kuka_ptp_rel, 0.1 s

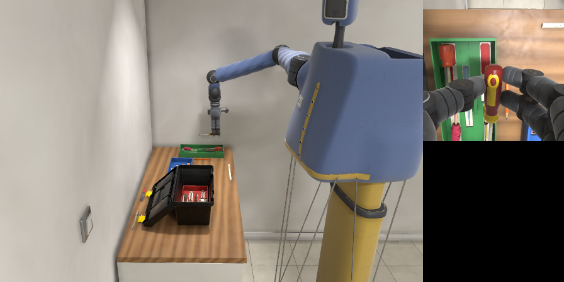R joints 95 102 -115 91 -73 1 1, 348 -894 179, -6 5 -100, 21 98 4, 15, tips 0 -20 176, 15 18 178, -15 18 177. Torso joints 907. Base. Camera 719 1293 1061, -14 -91 -39, -99 15 1

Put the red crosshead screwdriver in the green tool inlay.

PTP_REL {A1 -1.53, A2 -3.04, A3 -1.83, A4 -3.94, A5 -0.12, A6 3.48, A7 -1.22}
GRIP(0.1)
